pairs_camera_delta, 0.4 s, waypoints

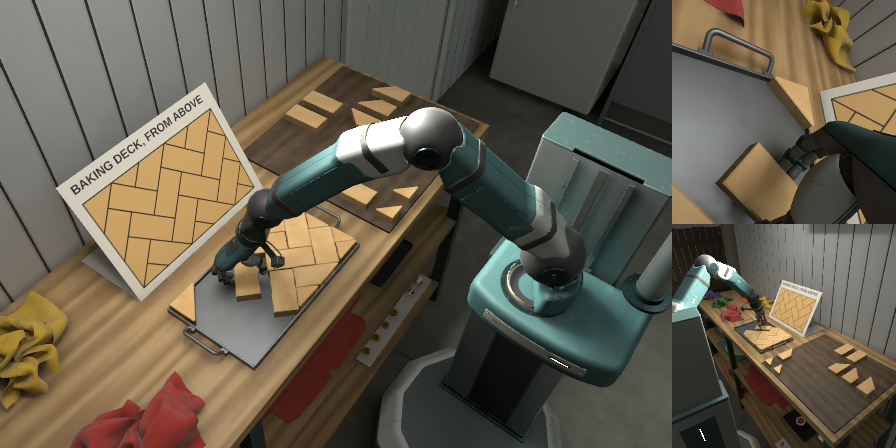R -198 111 1321, 19 47 86, -96 26 7, 58, tips 16 10 124, 21 83 125, 5 83 125. Base. Camera 1114, 3 -65 -76

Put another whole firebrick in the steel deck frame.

position x=+23 y=-3 z=+2 rotation rx=-0.2 ry=+1.0 rz=+0.0 grip=+1 thumb thumb_x=+0 thumb_y=+0 thumb_z=+0 index index_x=+0 index_y=+0 index_z=+0 middle middle_x=-1 middle_y=+0 middle_z=+0 | base forward=+0 left=+0 turn_left=+0.0
